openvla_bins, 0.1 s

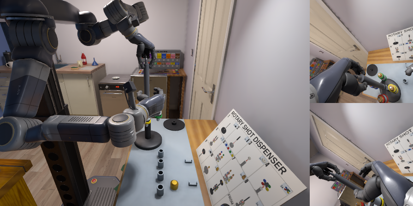R -25 -41 596, -25 -42 87, 97 -9 23, 44, tips 15 17 124, 24 77 126, 6 76 125, -10 40 66, -21 39 59. L -38 -169 694, 0 91 41, -85 22 -48, 20, tips 15 -29 124, 24 -63 125, 6 -64 125, -10 -41 65, -21 -39 59. Base. Camera 565, 0 -91 -42

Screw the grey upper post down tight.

128 128 128 128 128 128 118 128 128 128 128 128 128 128 128 128 128 128 128 128 128 128 127 128 128 129 161 143 11 128 128 128 128 128 128 128 128 128 128 128 128 128 128 128 128 128 128
